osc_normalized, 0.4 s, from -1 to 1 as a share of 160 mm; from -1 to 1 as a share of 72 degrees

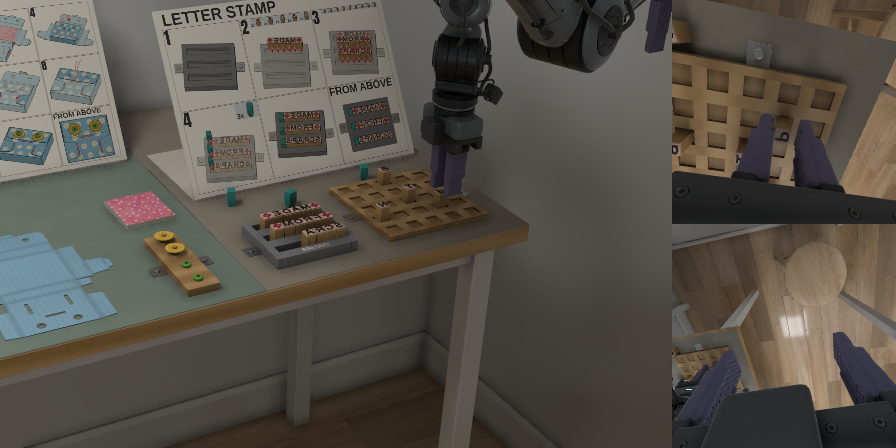R 617 -31 317, 0 0 -100, 0 -100 0, 94. L 437 227 47, 0 0 -100, 0 -100 0, 24. Base. Camera -544 -1035 794, 47 75 -46, 86 -50 5

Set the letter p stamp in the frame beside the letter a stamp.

[0.000, 0.000, 0.000, 0.000, 0.000, 0.000, -1.00, -0.002, 0.001, -0.060, -0.002, 0.000, -0.001, 0.83, 0.000, 0.000, 0.000]
